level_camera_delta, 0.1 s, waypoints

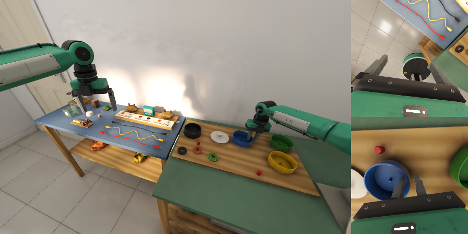R 457 541 567, 0 100 1, 98 0 -18, 26. L -314 273 461, 0 100 0, 100 0 9, 110. Base. Camera 588, 0 56 83, 100 0 0

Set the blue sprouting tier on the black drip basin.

R500500500500500500474 L500500500500500500500 B500500500
